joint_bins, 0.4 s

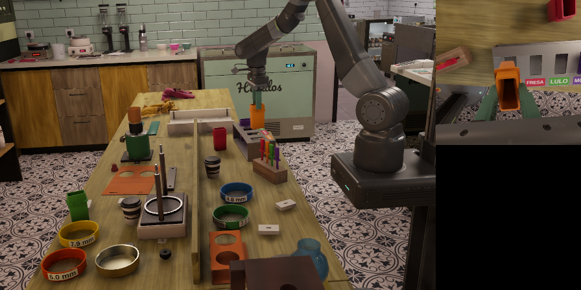R joints 48 41 77 0 62 -57, 374 -444 225, 0 1 -100, 16 -99 -1, 29. Torso joints 530. Base. Camera 596 1199 657, -3 -94 -34, -100 5 -4

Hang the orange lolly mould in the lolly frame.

129 137 128 128 118 131 56 128 128 128 128
